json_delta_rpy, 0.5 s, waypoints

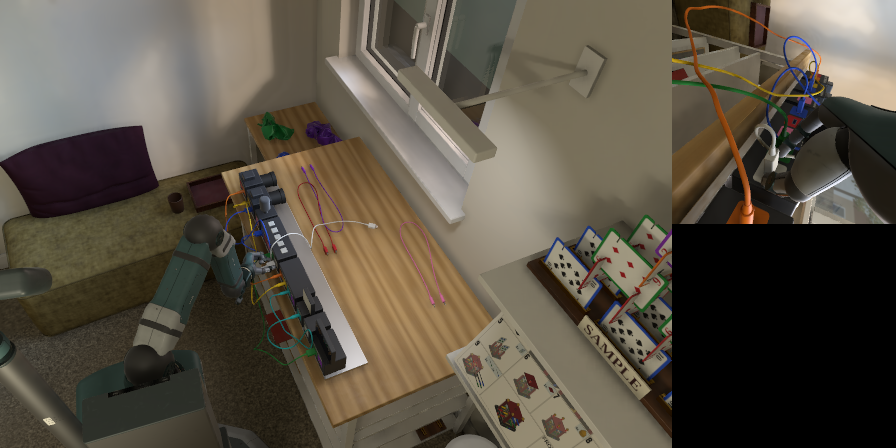R 511 -388 841, 16 -84 -51, 98 18 0, 12, tips 15 27 124, 15 65 125, 6 43 74. Base. Camera -624 -194 2351, 62 -24 -75, -32 -95 4

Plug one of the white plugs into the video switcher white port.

{"arm": {"position": {"x": -0.8, "y": 2.6, "z": -1.8}, "rotation": {"roll": 1.1, "pitch": 0.3, "yaw": -0.1}, "grip": 0.16, "thumb": {"thumb_x": 0.0, "thumb_y": 1.0, "thumb_z": 0.0}, "index": {"index_x": -0.9, "index_y": 6.3, "index_z": 0.5}, "middle": {"middle_x": -0.1, "middle_y": -0.5, "middle_z": 0.2}}, "base": {"forward": 0.1, "left": 0.0, "turn_left": 0.0}}
